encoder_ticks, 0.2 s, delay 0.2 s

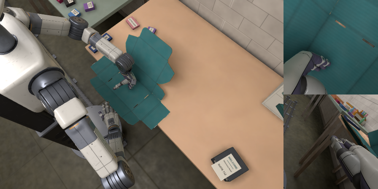R joints -13 63 -66 104 21 15 -8, 157 -187 741, 13 28 -95, 35 88 31, 30, tips 56 104 74, 27 144 97, 4 153 102, -17 142 102, -40 122 85. L joints 48 -3 -86 80 52 -90 67, 322 -128 852, -65 17 -74, -72 19 67, 96, tips 15 12 123, 20 -102 125, 3 -102 126, -13 -105 122, -28 -104 102. Torso joints 815. Camera 140 -618 1933, 20 33 -92, 75 -66 -7
1900,2768,1291,3227,2285,2217,1961,30,56,104,74,27,144,97,4,153,102,-17,142,102,-40,122,85,2592,2013,1068,2959,2642,1022,2811,96,15,12,123,20,-102,125,3,-102,126,-13,-105,122,-28,-104,102,815

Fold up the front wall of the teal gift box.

1794,2800,1466,3339,2293,2114,1843,29,55,104,75,27,143,98,4,153,102,-17,144,97,-39,121,86,2585,2010,1067,2938,2654,1025,2795,96,15,12,123,23,-110,123,4,-111,125,-13,-108,120,-28,-105,102,814
